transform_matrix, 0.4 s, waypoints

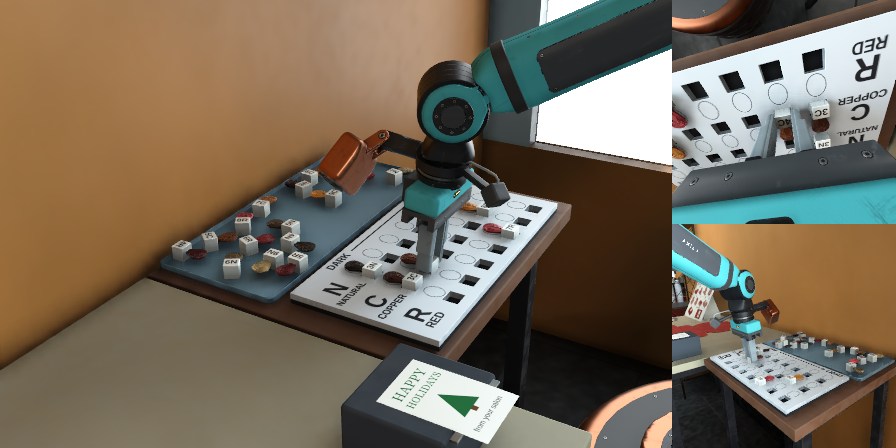R 509 36 34, 10 -3 -99, 34 94 0, 21. Base. Camera 408 996 589, 21 -86 -46, -98 -22 -3
matrix: -0.934 0.341 0.103 0.509 0.340 0.940 -0.033 0.036 -0.108 0.004 -0.994 0.034; gripper: 0.021
base: 0.000 0.000 0.000

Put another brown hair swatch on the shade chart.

matrix: -0.935 0.340 0.101 0.510 0.339 0.940 -0.034 0.036 -0.107 0.003 -0.994 0.029; gripper: 0.033
